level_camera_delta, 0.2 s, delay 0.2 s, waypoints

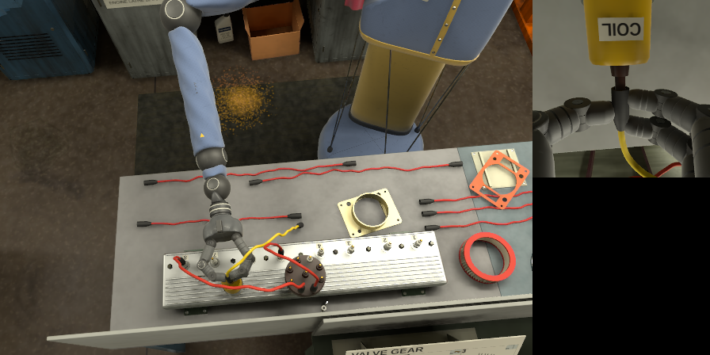R -132 1138 219, 16 3 -99, 98 -9 16, 9, tips 0 -17 157, 15 14 160, -15 14 159. Base. Camera 1350, -3 91 41, 100 3 0

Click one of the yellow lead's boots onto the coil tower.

R500520502500500500491t500521487i500480489m500482490 B500500500
